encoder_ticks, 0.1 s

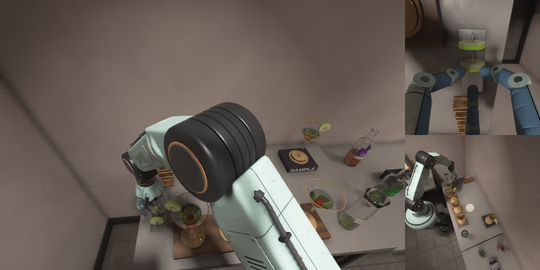R joints -40 41 92 -5 44 -18, 414 355 102, 0 0 -100, 48 88 0, 26, tips 0 -21 147, 18 10 146, -18 11 147. Torso joints 311. Base. Camera 53 203 751, 75 -6 -66, -8 -100 0
1593,2512,3094,1995,2545,1841,26,0,-21,147,18,10,146,-18,11,147,311,0,0,2048

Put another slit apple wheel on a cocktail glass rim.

1593,2513,3093,1995,2546,1842,26,0,-21,147,19,11,146,-19,11,147,311,0,0,2048
